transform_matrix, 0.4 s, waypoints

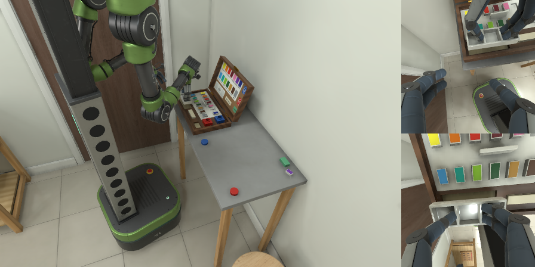R 419 55 877, -7 4 -100, -25 -97 -2, 42, tips 0 -29 144, 12 31 146, -12 30 146. L 334 155 912, 48 -14 -87, -47 -88 -12, 78, tips 0 48 145, 12 -47 147, -12 -47 146. Base. Camera -208 -986 1700, 43 59 -68, 82 -57 2
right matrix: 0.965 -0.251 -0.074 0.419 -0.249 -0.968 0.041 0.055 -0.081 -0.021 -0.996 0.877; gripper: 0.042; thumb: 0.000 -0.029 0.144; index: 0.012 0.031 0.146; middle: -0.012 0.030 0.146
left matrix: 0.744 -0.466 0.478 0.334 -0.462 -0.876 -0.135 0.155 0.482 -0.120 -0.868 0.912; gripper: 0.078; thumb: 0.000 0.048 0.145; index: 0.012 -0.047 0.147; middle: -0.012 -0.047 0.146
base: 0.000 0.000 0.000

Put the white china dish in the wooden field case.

right matrix: 0.966 -0.249 -0.072 0.419 -0.246 -0.968 0.049 0.056 -0.082 -0.029 -0.996 0.864; gripper: 0.028; thumb: 0.000 -0.008 0.138; index: 0.012 0.014 0.142; middle: -0.012 0.012 0.142
left matrix: 0.744 -0.467 0.478 0.333 -0.463 -0.876 -0.135 0.154 0.482 -0.121 -0.868 0.912; gripper: 0.079
